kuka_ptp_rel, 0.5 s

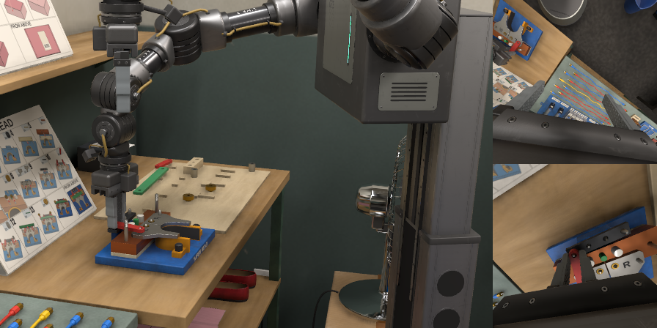R joints 81 0 -114 57 -65 5 5, 588 -74 79, 0 0 -100, -58 -81 0, 18. L joints 128 25 -128 88 -72 35 147, 572 272 421, 0 0 -100, 0 100 0, 110. Torso joints 866. Base. Camera 580 1498 665, -17 -95 -28, -99 16 3

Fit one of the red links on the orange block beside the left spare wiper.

R: PTP_REL {A1 -0.33, A2 -0.32, A3 -0.27, A4 -0.77, A5 0.26, A6 0.06, A7 -0.33}
R: GRIP(33.1)
